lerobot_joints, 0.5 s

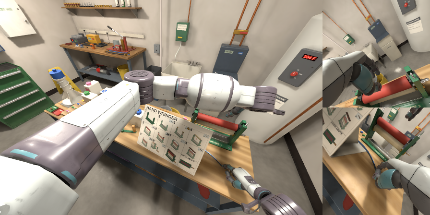R joints -31 47 7 136 18 -50 33, 347 -346 20, 5 1 -100, 100 7 5, 0, tips 45 96 117, 40 137 149, 7 50 81. L joints 94 -2 -90 93 37 -93 84, 636 -301 278, 14 9 -99, -98 13 -13, 25, tips 21 -35 153, 34 -81 155, 9 -81 155. Torso joints 544. Base. Camera 142 13 727, 71 12 -69, 16 -99 0
{"right_j1.pos": -31.5, "right_j2.pos": 47.2, "right_j3.pos": 7.0, "right_j4.pos": 136.2, "right_j5.pos": 17.9, "right_j6.pos": -50.0, "right_j7.pos": 32.5, "right_grip.pos": 0, "right_thumb_x.pos": 44.6, "right_thumb_y.pos": 96.1, "right_thumb_z.pos": 116.8, "right_index_x.pos": 39.7, "right_index_y.pos": 137.3, "right_index_z.pos": 149.1, "right_middle_x.pos": 7.5, "right_middle_y.pos": 49.8, "right_middle_z.pos": 80.5, "left_j1.pos": 94.0, "left_j2.pos": -2.2, "left_j3.pos": -90.5, "left_j4.pos": 92.8, "left_j5.pos": 36.6, "left_j6.pos": -93.5, "left_j7.pos": 84.5, "left_grip.pos": 21, "left_thumb_x.pos": 21.2, "left_thumb_y.pos": -35.3, "left_thumb_z.pos": 153.2, "left_index_x.pos": 34.0, "left_index_y.pos": -80.8, "left_index_z.pos": 154.7, "left_middle_x.pos": 9.2, "left_middle_y.pos": -80.9, "left_middle_z.pos": 154.5, "t1.pos": 544.0, "forward.pos": 0.0, "left.pos": 0.0, "turn_left.pos": 0.0}

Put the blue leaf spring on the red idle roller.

{"right_j1.pos": -31.9, "right_j2.pos": 46.5, "right_j3.pos": 6.2, "right_j4.pos": 136.1, "right_j5.pos": 17.0, "right_j6.pos": -50.0, "right_j7.pos": 32.3, "right_grip.pos": 0, "right_thumb_x.pos": 44.5, "right_thumb_y.pos": 96.1, "right_thumb_z.pos": 116.7, "right_index_x.pos": 39.9, "right_index_y.pos": 134.3, "right_index_z.pos": 150.1, "right_middle_x.pos": 7.5, "right_middle_y.pos": 49.5, "right_middle_z.pos": 80.7, "left_j1.pos": 94.0, "left_j2.pos": -2.2, "left_j3.pos": -90.5, "left_j4.pos": 92.9, "left_j5.pos": 36.6, "left_j6.pos": -93.5, "left_j7.pos": 84.5, "left_grip.pos": 21, "left_thumb_x.pos": 21.4, "left_thumb_y.pos": -35.0, "left_thumb_z.pos": 153.2, "left_index_x.pos": 33.9, "left_index_y.pos": -80.9, "left_index_z.pos": 154.7, "left_middle_x.pos": 9.2, "left_middle_y.pos": -81.0, "left_middle_z.pos": 154.5, "t1.pos": 544.0, "forward.pos": 0.0, "left.pos": 0.2, "turn_left.pos": 0.0}
